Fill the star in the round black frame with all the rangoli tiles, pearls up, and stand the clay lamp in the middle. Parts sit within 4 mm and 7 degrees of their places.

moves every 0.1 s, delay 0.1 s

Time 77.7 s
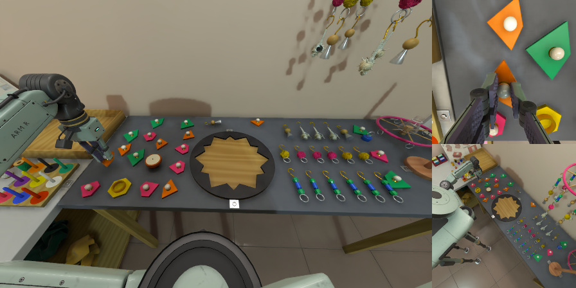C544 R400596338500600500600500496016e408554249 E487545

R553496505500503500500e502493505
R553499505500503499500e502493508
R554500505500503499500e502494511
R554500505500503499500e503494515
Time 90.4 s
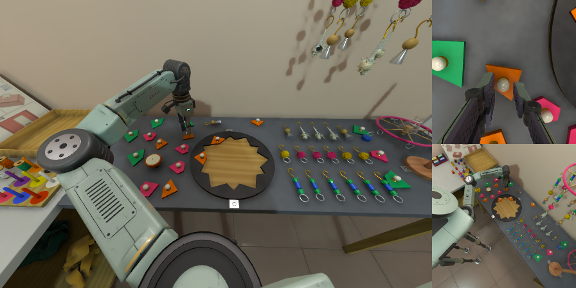C544 R467603381500600500555500417025e426559302 E487545

R500506500
hold
hold
R500500500500500500475
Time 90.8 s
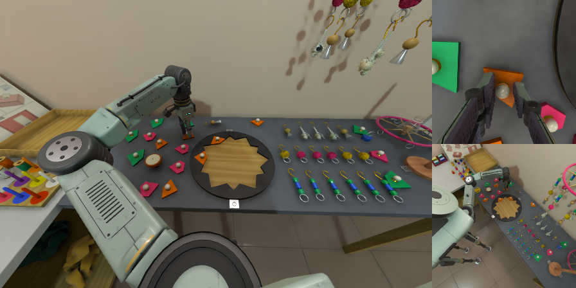C544 R467607381500600500555500417025e425560302 E487545

hold
hold
hold
hold
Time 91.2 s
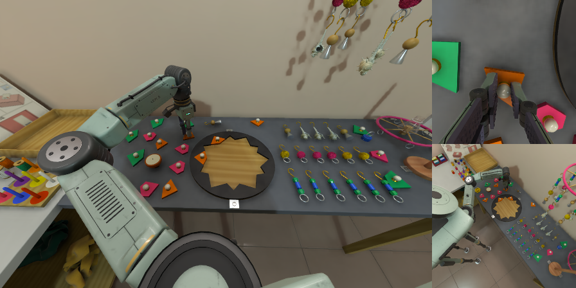C544 R467607381500600500555500417016e425560302 E487545

hold
R500499500
R500493500
R501486499
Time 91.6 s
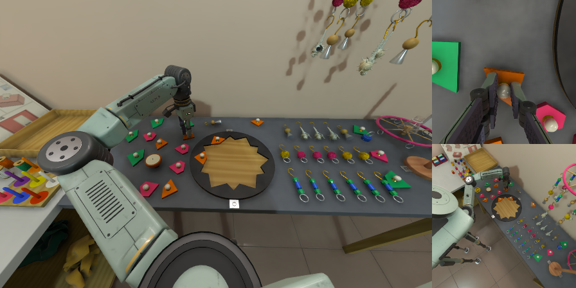C544 R467606381500600500555500417016e425560302 E487545

R508475496500498500500
R518469492500495500500e507481502
R533476485500494500500e507482502
R545488479500494500500e507488504
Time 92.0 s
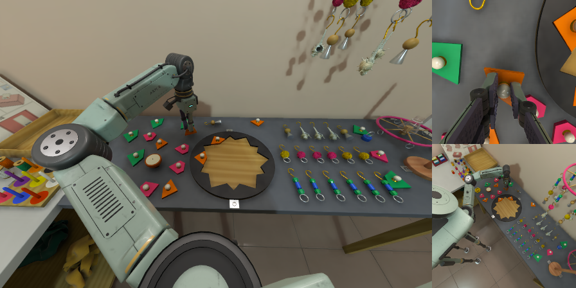C544 R472596379500600500559500419016e427555302 E487545

R551497476500494500500e508492506
R551500475499494499500e510493508
R552500475499494499500e513492511
R551500476500494499500
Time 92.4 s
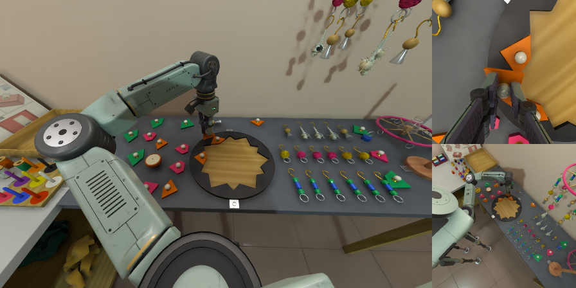C544 R494594368499600500566501425016e431550305 E487545

R552500476500494499500
R552500475499494500500e521489515
R552500475499494500500
R550500476500494499500
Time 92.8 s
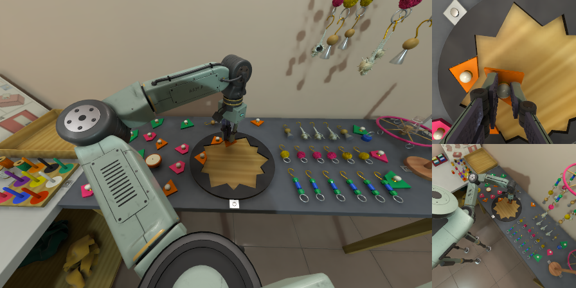C544 R516594358499600500573501431016e438547311 E487545

R551500476500495499500
R550502477500494499500e530497520
R545508479500494500500e529507522
R535515483500494500500
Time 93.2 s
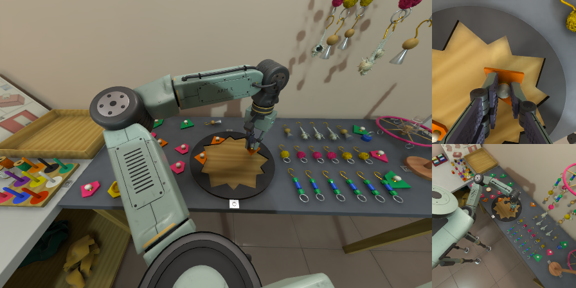C544 R537595347499600500578501438016e450543319 E487545

R520517491499495499500
R507515497500497499500
R500509500500498499500
hold
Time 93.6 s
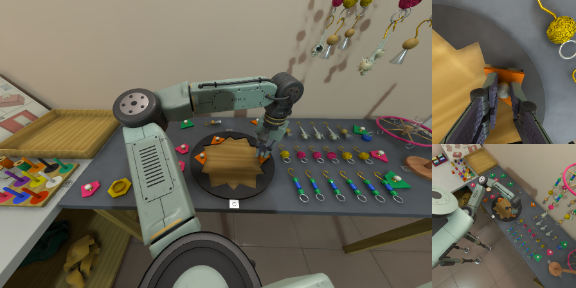C544 R545601344500600500582500443016e457547324 E487545

hold
hold
R500503500500501500500
R500507499500502500500
R501509499500502500500
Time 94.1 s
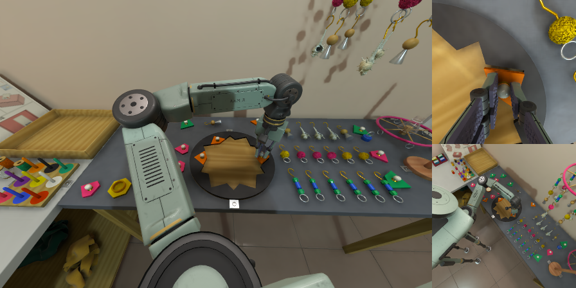C544 R545602344500600500582500443016e457548324 E487545

R502508500
R501506500
R500503500500500500510
R500501500500500500509
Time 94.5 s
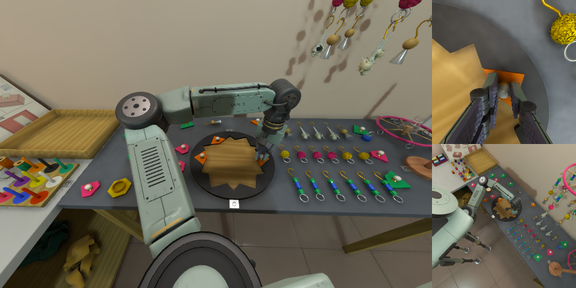C544 R545605344500600500581500442016e457549325 E487545

R500501500
hold
R500499500
R500493500
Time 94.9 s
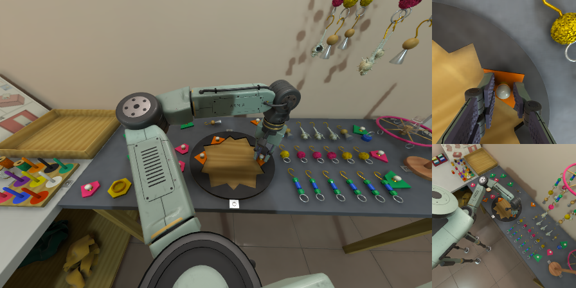C544 R545606344500600500581500442025e457549325 E487545

R500487502
R502479512502499499500
R504476524504499498500e505489498
R506483539504499497500e509494502
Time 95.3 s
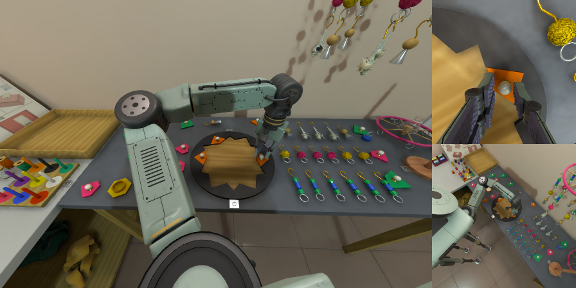C544 R545600346501600501581500442025e457548324 E487545

R508492550504499497500e513502507
R509499555505498497500e516506510
R509501555505498497500e518507510
R509501556505498497500e520507510
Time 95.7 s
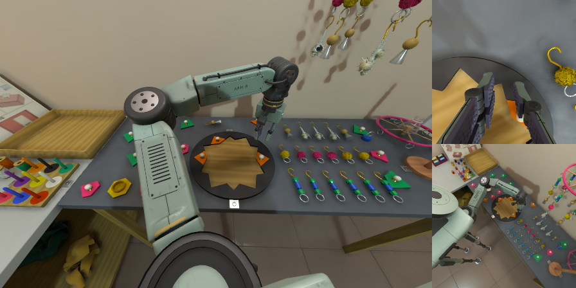C544 R549596365505600507583500444025e463547327 E487545

R509501556505499497500e522507510
R509500557506499497500e524508510
R508501556506498497500e527508510
R508502552506498497500e526508508
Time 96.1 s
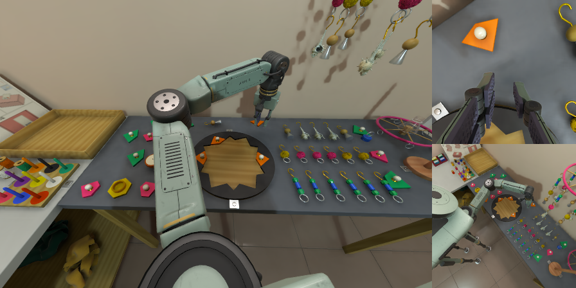C544 R552596389509599513584500445025e473550331 E487545

R507504546506498497500e523508507
R505508530505499497500
R503510514504499498500
R501507504503499499500
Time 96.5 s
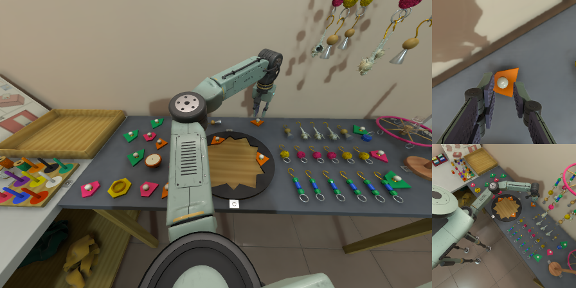C544 R555597407513597519585500447025e482554334 E487545

hold
hold
hold
R501509500
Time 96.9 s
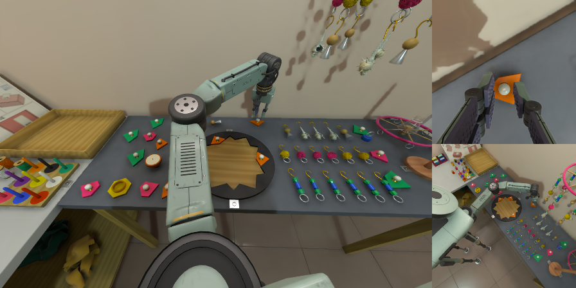C544 R555599408513597522585500448025e481555334 E487545

R501517500
R501518500
R500513500
R500507499
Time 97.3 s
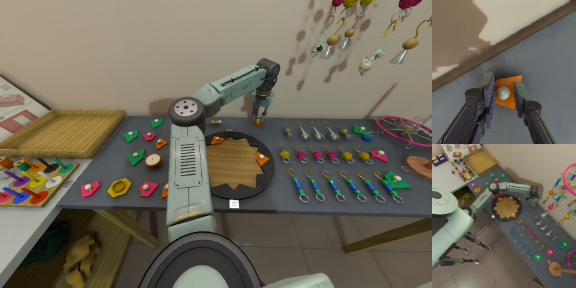C544 R556604408513597522585500448025e481558335 E487545

hold
hold
R501500500500500500475
hold
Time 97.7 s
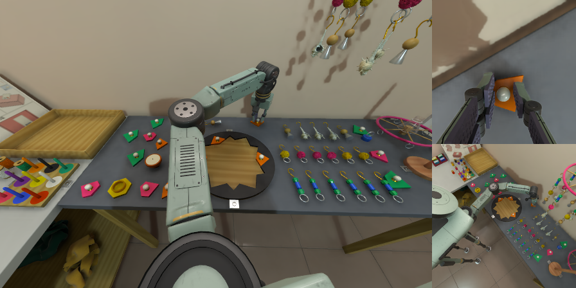C544 R555606408513597522585500448025e480559335 E487545

R500500500
hold
hold
hold
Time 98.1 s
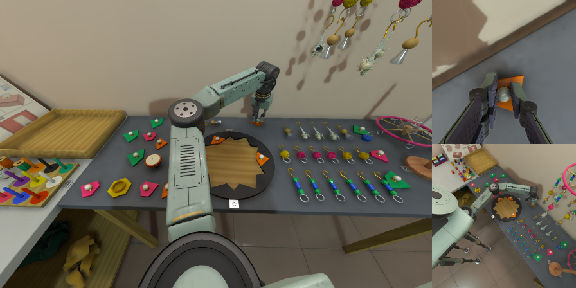C544 R556606408513597522585500448017e480559335 E487545

R500499500
R500494500
R500487499500501500500
R497477494500503500500e496487496
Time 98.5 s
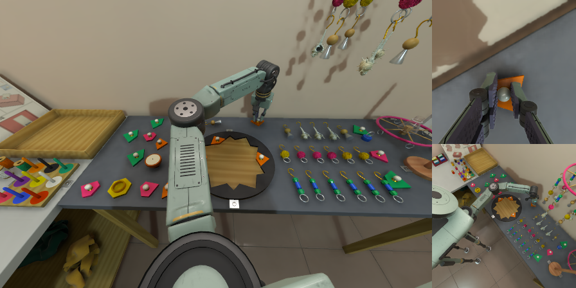C544 R556604408513597522585500448017e480558335 E487545

R492471487500505500500e488482493
R483475474500506500500
R475486461499507500500
R472495456499507500500
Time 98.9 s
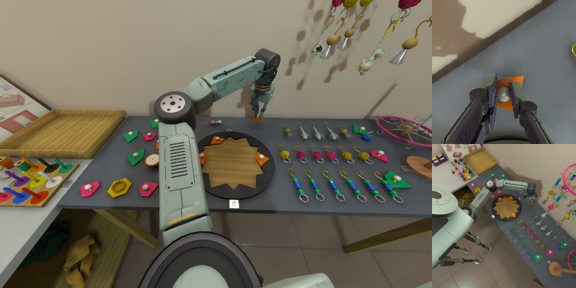C544 R551594400515596522581501442017e474552332 E487545

R471499454499507500500e453498480
R472501454499507500500e456498478
R472501454499506500500e458500476
R471501454498506500500e460502475
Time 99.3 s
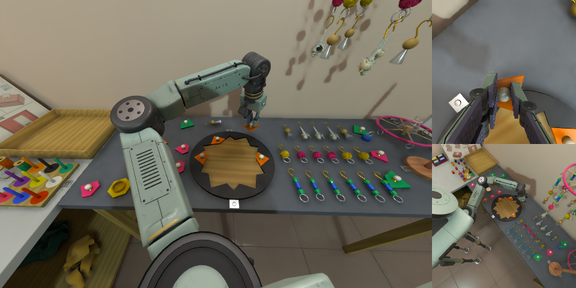C544 R540593383517596521576501435017e454551324 E487545

R471501455498507500500e463504474
R471500454499507500500e463505471
R472500453499507500500e465507470
R471500453499507500500e467508468
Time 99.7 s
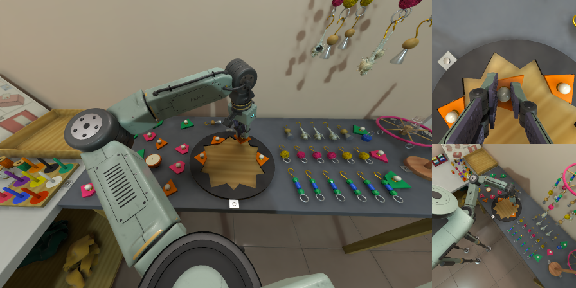C544 R528593363519596519569501428017e437552312 E487545

R471501454499507500500e468510466
R472501455499507500500e471511465
R472500454499507500500
R471500453499507500500
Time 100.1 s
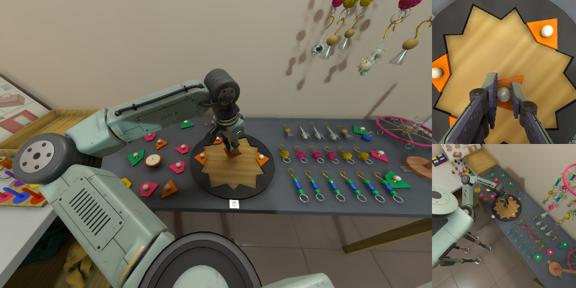C544 R514593341521596517560501420017e423556297 E487545

R472502456499506501500
R476509461498507501500
R481515469498507500500
R490517483499506500500e491518482
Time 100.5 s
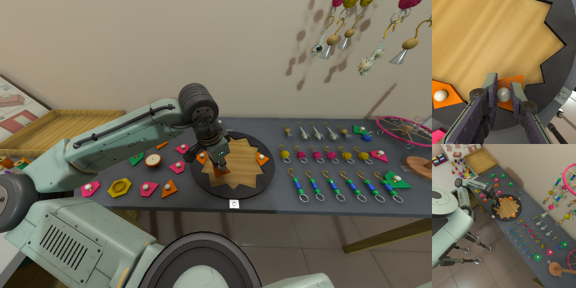C544 R503596323522597514552501415017e412564281 E487545

R497515494500504500500
R500508499
R500502500500501500500
hold
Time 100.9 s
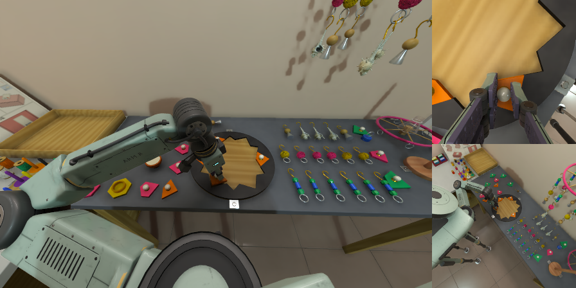C544 R501601320523597513548500412017e410570276 E487545

hold
R500504501
R499508501
R499509500
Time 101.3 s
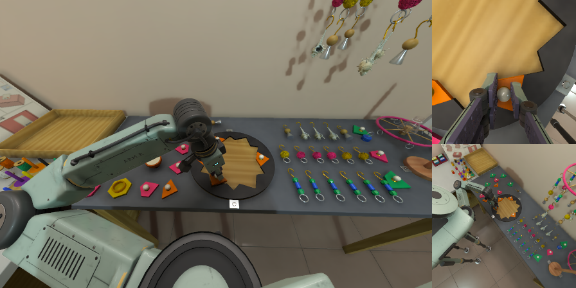C544 R501602321523597513548500412017e410571276 E487545

R499507498
R499506499
R500504500500500500510
R500502500500500500508
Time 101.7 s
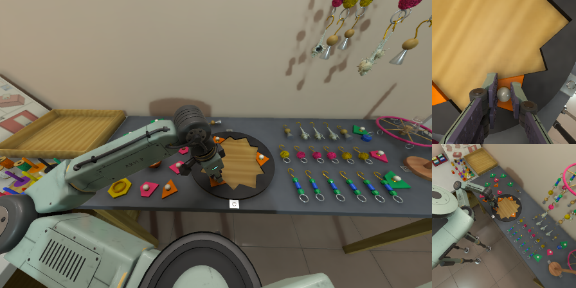C544 R501605320523597513548500412017e410573275 E487545

hold
hold
R500500500
R500495500
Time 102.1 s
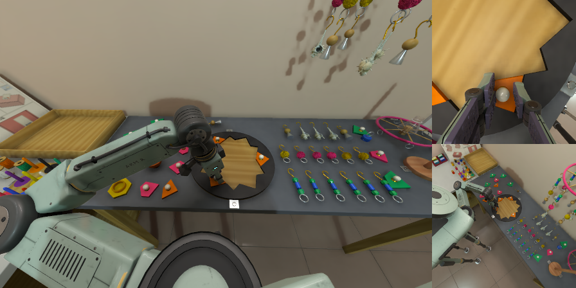C544 R501605320523597513548501412024e409573275 E487545

R498487500499499500500
R487480497497494502500
R473477495496488505500e497477481
R458484492495485506500e493483465
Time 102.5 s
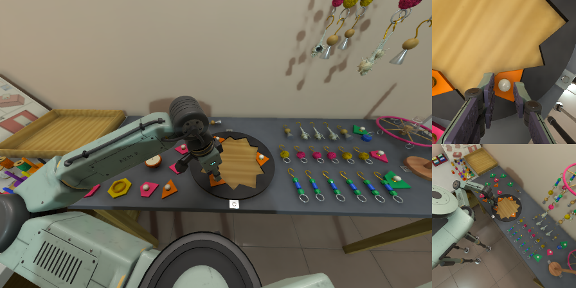C544 R497599319520597512553499415025e409570274 E487545

R449494490494485505500e492492454
R444499489494484505500e494488444
R444500489494484506500e499475439
R448502489495485507500e505472447
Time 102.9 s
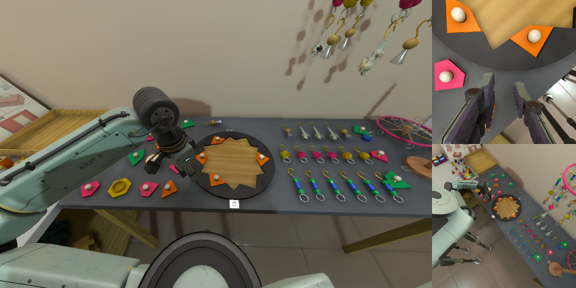C544 R476596315510599507571498430025e407564255 E487545

R455505490495485506500e506482462
R472510494495487505500
R488512498496491504500
R497508500498495503500
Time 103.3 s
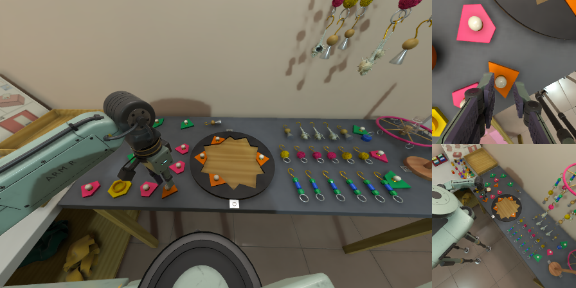C544 R460599312502600501584499445025e408557239 E487545

hold
hold
R500510500
R500519500
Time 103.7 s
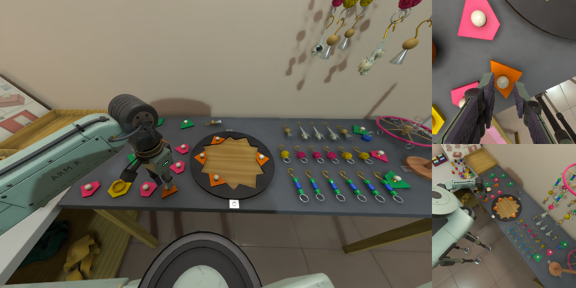C544 R460600312500600500585500448025e408556239 E487545

R501519500
R501513500
R500506500
R500502500
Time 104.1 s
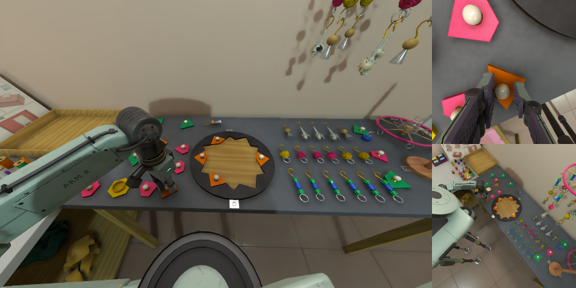C544 R460607312500600500585500448025e407559239 E487545

hold
R500500500500500500490
R500500500500500500490
R500500500500500500476
hold
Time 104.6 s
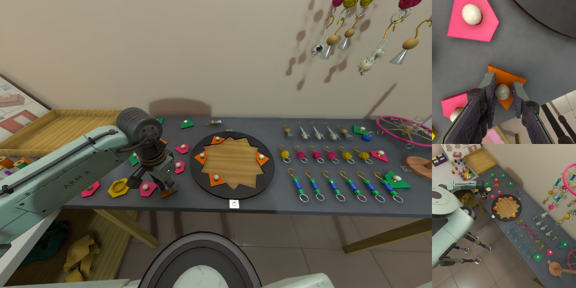C544 R460607312500600500585500448018e407560239 E487545

hold
hold
R500497500
R500491500
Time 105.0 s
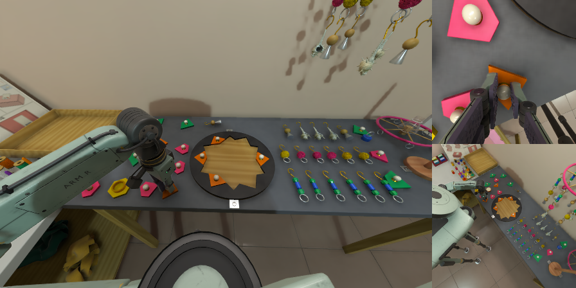C544 R460607312500600500585500448016e407560239 E487545

R504482500500503500500e503488504
R511472501500510500500e503484511
R525472503500514500500e503482523
R540482505500515500500e504483537
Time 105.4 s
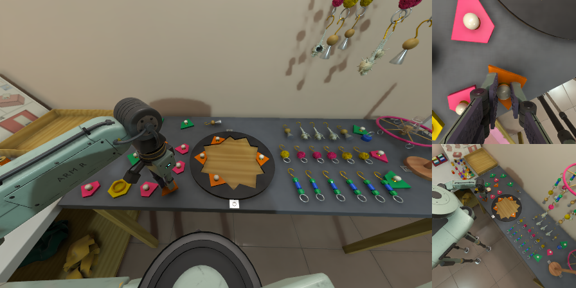C544 R462600312500600500582500442016e408556241 E487545

R550493506500516500500e507483547
R553498506500516500500e510483551
R556499506500516499500e514482554
R554500506500515499500e519483553
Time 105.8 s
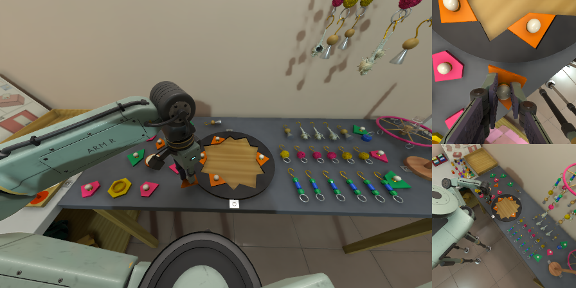C544 R482595314499600500566501425016e411547260 E487545

R555501506500515499500e523487557
R555501506500515499500e526501565
R554500506500515499500e531502563
R554501506500515499500e537505561
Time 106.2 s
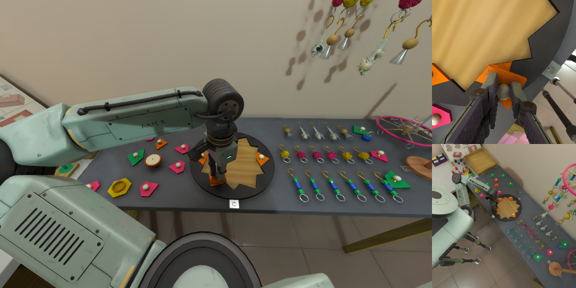C544 R505595317499600500548501412016e421542285 E487545

R551504506500516499500e539510557
R544511505500516499500e535512546
R530515503500514499500
R513516501501511499500
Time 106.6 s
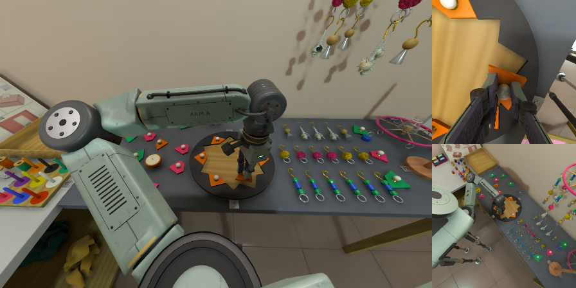C544 R526597319499600500526500403016e437545309 E487545

R502512501501508499500
hold
hold
hold
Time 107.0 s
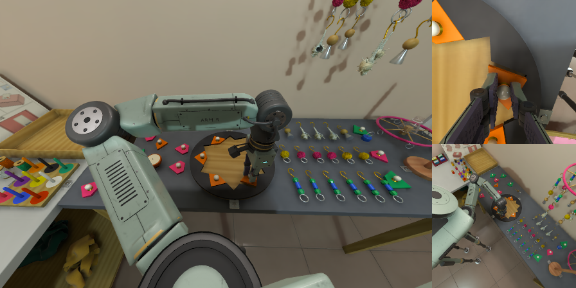C544 R530602319500600500514500401016e440548313 E487545

R500503501495501501500
R500507502491502501500
R500509501493502501500
R500508499
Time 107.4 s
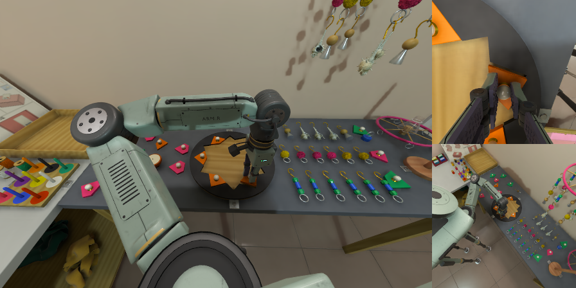C544 R530603320499600496513496401016e440551314 E487545

R501505499
R501503499501500500510
R500502500500500500509
hold
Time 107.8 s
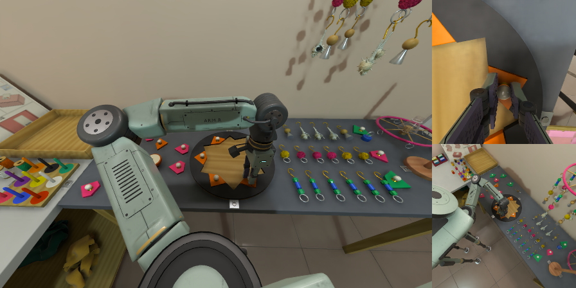C544 R530606319499600492512492401017e441552315 E487545

hold
R500500500
R500494500
R498487501e499492496
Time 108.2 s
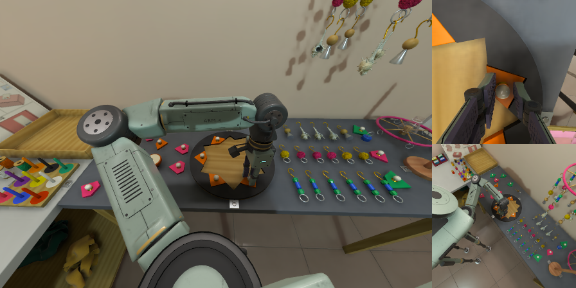C544 R530606319499600492512492401024e441552315 E487545

R488479506501500500500e491491489
R476475512e482495482
R463483519501499500500e473505477
R453493524501499500500e469513473
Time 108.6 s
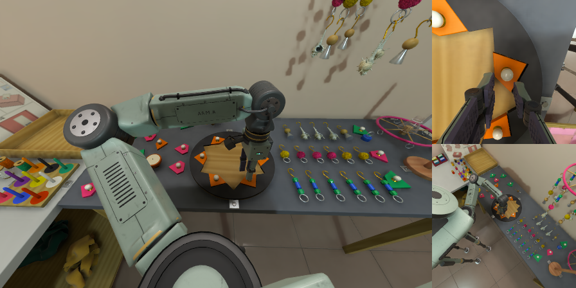C544 R525597322499600493512493401025e437549311 E487545

R449499526e469506467
R450500526501500500500e474498465
R449500526e478498467
R449500526502499501500e482493467
